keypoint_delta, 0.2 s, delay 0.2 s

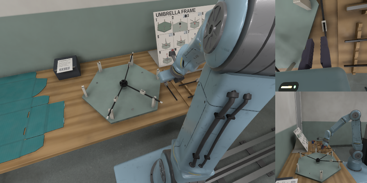R 155 451 478, -16 91 38, 92 0 39, 16. Base. Camera 1267, 0 75 66, 100 0 0

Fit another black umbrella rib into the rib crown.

R513516504500493516502493513 B500500500
